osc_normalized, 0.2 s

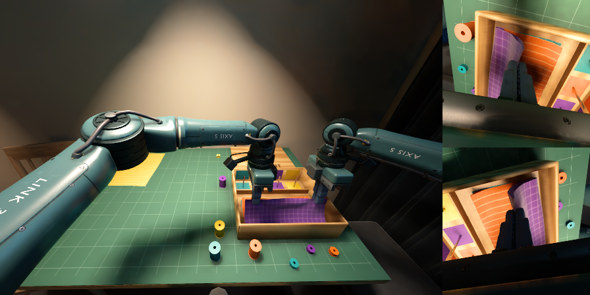R 419 -299 898, -13 0 -99, -99 -2 13, 2. L 418 -110 898, -14 0 -99, 99 -3 -14, 2. Base. Head -1 31. Camera 119 -1 1259, 86 -1 -52, -2 -100 0

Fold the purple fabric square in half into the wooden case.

[0.089, -0.001, -0.082, -0.005, 0.049, -0.025, 1.00, 0.082, 0.005, -0.086, 0.002, 0.049, 0.023, 1.00, 0.000, 0.000, 0.000, 0.000, 0.000]
